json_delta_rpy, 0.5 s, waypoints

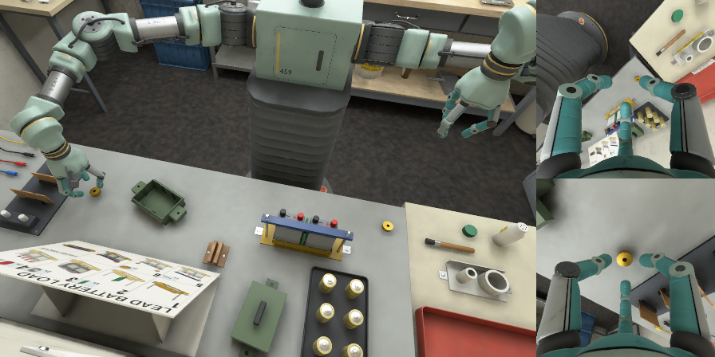R 507 -552 55, 0 0 -100, 26 -97 0, 46, tips 0 -31 147, 27 15 146, -27 15 147. L 286 387 300, 0 0 -100, 26 96 0, 46, tips 0 31 146, 26 -15 146, -27 -16 146. Base. Camera 859 58 776, -56 -11 -82, -22 98 2

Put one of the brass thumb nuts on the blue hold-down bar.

{"right": {"position": {"x": -1.9, "y": 2.0, "z": -36.9}, "rotation": {"roll": -0.2, "pitch": -0.3, "yaw": 0.0}, "thumb": {"thumb_x": 0.0, "thumb_y": -0.1, "thumb_z": 0.0}, "index": {"index_x": 0.1, "index_y": 0.1, "index_z": -0.1}, "middle": {"middle_x": 0.4, "middle_y": -0.3, "middle_z": -0.1}}, "left": {"position": {"x": 0.0, "y": -0.2, "z": 0.1}, "thumb": {"thumb_x": 0.0, "thumb_y": 0.1, "thumb_z": 0.0}, "index": {"index_x": 0.1, "index_y": 0.0, "index_z": -0.1}, "middle": {"middle_x": -0.2, "middle_y": 0.0, "middle_z": -0.1}}, "base": {"forward": -0.1, "left": 0.0, "turn_left": 0.0}}
